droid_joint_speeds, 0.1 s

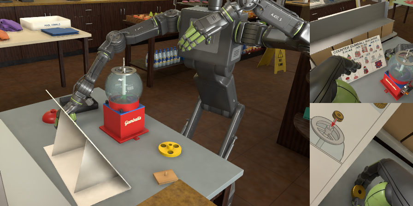R joints 70 35 -114 47 58 -27 67, 633 -381 15, 1 -1 -100, 94 -34 1, 21, tips 15 28 124, 24 63 125, 6 65 125, -10 43 56, -22 42 50. L joints 100 60 -69 113 109 -69 43, 415 128 489, -22 -46 -86, -90 43 0, 96, tips 15 12 123, 21 -106 124, 4 -106 125, -13 -107 122, -28 -104 102. Torso joints 426. Base. Camera 1319 616 722, -73 -53 -43, -60 80 5

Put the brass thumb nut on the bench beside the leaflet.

[0.01, 0.01, 0.00, 0.03, -0.02, -0.02, 0.02, 0.94, -0.010, -0.100, 0.040, 0.006, 0.049, 0.019, 0.003, 0.054, 0.028, 0.000, 0.000, 0.000, 0.000, 0.000, 0.000, 0.00, 0.00, 0.00, 0.00, 0.00, 0.00, 0.00, 0.00, 0.000, 0.000, 0.000, 0.000, 0.000, 0.000, 0.000, 0.000, 0.000, 0.000, 0.000, 0.000, 0.000, 0.000, 0.000, 0.000, 0.000, 0.000, 0.00]
